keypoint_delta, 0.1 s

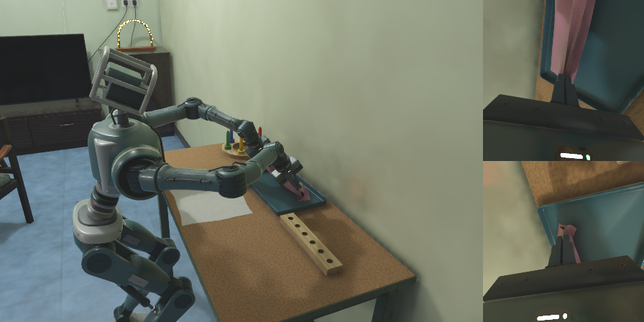R 229 734 1307, 51 83 22, -76 56 -33, 2. L 131 735 1514, 51 83 21, -76 55 -33, 1. Base. Camera 1613, 0 43 90, 100 -1 0

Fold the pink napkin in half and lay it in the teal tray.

R474529487498500500505496503 L473528490503496504496501501 B500500500
